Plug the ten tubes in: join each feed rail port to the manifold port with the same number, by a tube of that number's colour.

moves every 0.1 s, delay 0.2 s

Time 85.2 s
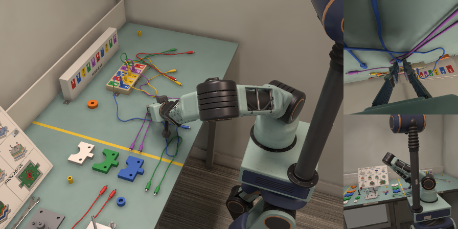C543 R479749522467557575409500459017e525646412

R503500495
R503501494
R502502495
R501502497
hold
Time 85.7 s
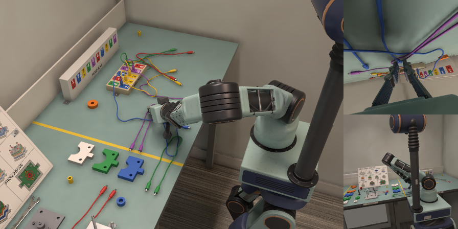C543 R481749520466557575409500459017e527646410

hold
R500501500
R500502500
hold
hold
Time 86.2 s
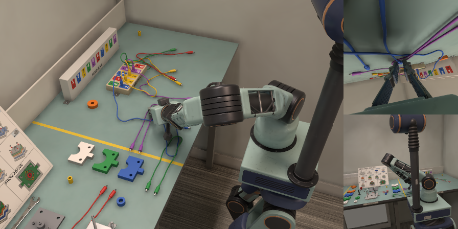C543 R481749519466557575409500459017e527647410

R502502500500493500484
R503502499500486500500
R502501499499489500500
hold
hold
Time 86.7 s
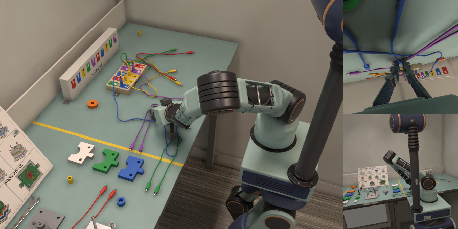C543 R482749519458557571414500449012e525639420

R499501499499500500500
hold
hold
R499494500
R498486501499500501500
